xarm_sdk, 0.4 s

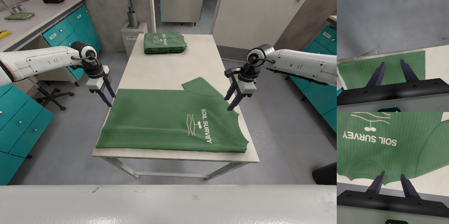R 540 -312 858, 1 0 -100, 100 -4 1, 57. L 563 296 857, 0 0 -100, 100 -3 0, 54. Base. Head 0 55. Camera 142 0 1345, 58 0 -82, 0 -100 0
right.set_servo_cartesian([539.5, -311.5, 857.6, 179.6, -0.2, 88.0])
right.set_gripper_position(380)
left.set_servo_cartesian([562.6, 296.3, 856.5, 179.9, 0.0, 88.1])
left.set_gripper_position(361)
base.move(0.0, 0.0, 0.0)
head.move(-0.1, 54.9)

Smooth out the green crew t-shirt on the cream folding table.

right.set_servo_cartesian([570.8, -310.6, 842.0, 179.6, -0.2, 88.0])
left.set_servo_cartesian([593.4, 296.3, 841.8, 179.9, 0.0, 88.1])
base.move(0.1, 0.0, 0.0)
